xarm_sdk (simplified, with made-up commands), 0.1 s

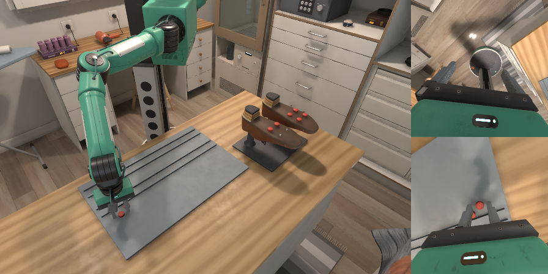R 34 -920 31, 0 -1 -100, -81 -59 1, 34. L 416 184 371, 0 0 -100, 0 -100 0, 110. Base. Camera 376 -1391 797, -9 75 -65, 99 12 0
right.set_servo_cartesian([34.3, -920.4, 30.9, 179.6, -0.3, -54.1])
right.set_gripper_position(262)
left.set_servo_cartesian([416.0, 184.1, 370.7, -179.9, -0.2, 0.0])
left.set_gripper_position(850)
base.move(0.0, 0.0, 0.0)

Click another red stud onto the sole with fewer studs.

right.set_servo_cartesian([33.8, -919.9, 26.3, 179.6, -0.2, -54.1])
left.set_servo_cartesian([416.0, 184.2, 370.7, -180.0, -0.1, 0.1])
